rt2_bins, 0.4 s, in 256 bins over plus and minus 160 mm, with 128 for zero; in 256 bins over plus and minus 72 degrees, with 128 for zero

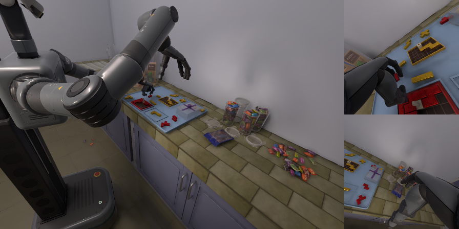R 566 -205 1119, 1 0 -100, 100 0 1, 96, tips 17 -11 123, 29 104 124, 6 105 125, -18 105 121. L 603 241 815, 0 1 -100, -88 -47 0, 11, tips 17 -27 108, 26 -66 109, 6 -44 75, -13 -40 66. Base. Camera 257 -793 1345, 41 74 -54, 90 -44 8

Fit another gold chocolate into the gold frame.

0 128 128 128 128 128 128 0 128 128 128 128 128 128 128 128 128 128 128 128 67 177 124 128 128 129 225 128 128 128 128 128 128 128 128 128 128 128 128 128 128 128
